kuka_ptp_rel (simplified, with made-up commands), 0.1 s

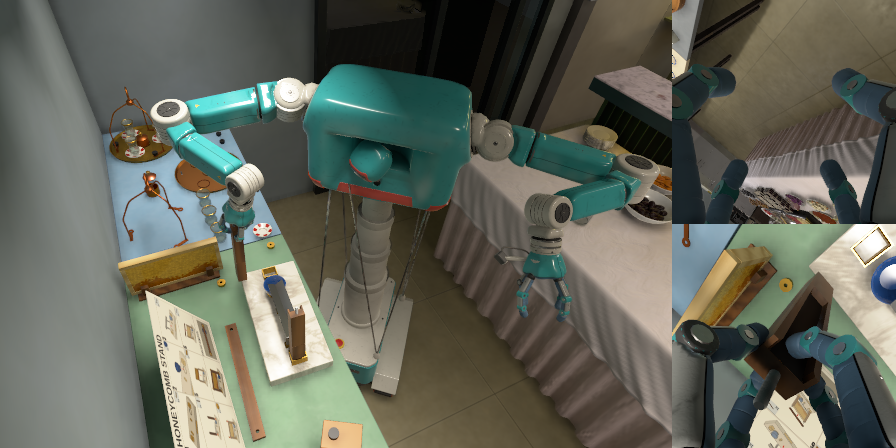R joints 58 72 -62 129 82 -103 31, 326 -343 284, -10 -29 -95, 78 58 -26, 31, tips 0 -22 121, 11 0 122, 0 22 121, -14 0 122. L joints 25 89 -17 133 -119 83 -91, 418 431 381, 53 22 -82, -64 -54 -55, 82, tips 0 48 123, 48 0 123, 0 -47 123, -48 0 123. Torso joints 496. Base. Camera 1057 110 1160, -68 -16 -71, -27 96 4

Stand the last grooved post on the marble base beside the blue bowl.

R: PTP_REL {A1 1.94, A2 0.47, A3 -1.53, A4 -0.14, A5 2.27, A6 1.05, A7 4.44}
R: GRIP(16.1)
L: PTP_REL {A1 0.15, A2 0.18, A3 0.19, A4 -0.01, A5 0.36, A6 0.07, A7 -0.07}
L: GRIP(81.7)
SET_torso({t1 -1.9})
